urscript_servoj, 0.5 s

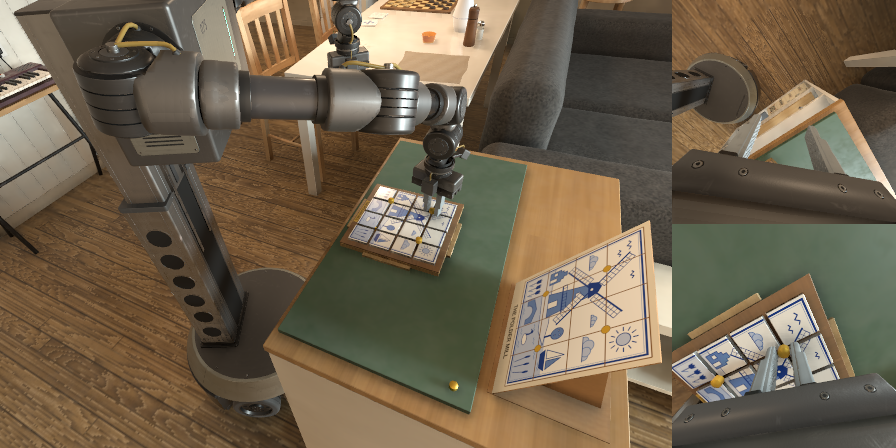R joints 81 -6 -117 53 -64 8 103, 579 -31 51, 0 0 -100, 76 -65 0, 20. L joints 106 53 -118 135 -72 -4 94, 379 331 206, 0 0 -100, 97 26 0, 62. Torso joints 761. Base. Camera 380 -764 724, -5 72 -70, 100 1 -7
servoj([1.4103, -0.1070, -2.0359, 0.9229, -1.1138, 0.1348, 1.8035]) # right
rq_move(209) # right
servoj([1.8575, 0.9171, -2.0635, 2.3536, -1.2614, -0.0611, 1.6455]) # left
rq_move(112) # left
set_torso([0.761])
set_base([0.000, 0.000, 0.0000])

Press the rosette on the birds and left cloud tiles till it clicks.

servoj([1.4343, -0.0939, -2.0161, 0.9579, -1.1353, 0.1312, 1.8159]) # right
rq_move(200) # right
set_base([0.000, 0.000, -0.0001])
